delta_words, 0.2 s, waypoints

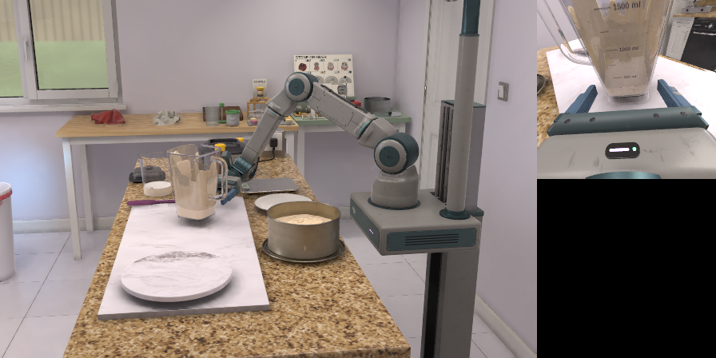R -199 596 1889, -49 23 -84, -87 0 50, 110. Base. Camera 669, 0 27 96, 100 1 0

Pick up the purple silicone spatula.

R right 15 up 39 away 25 tipaway 6 ccw 1 tipright 3 B500500500
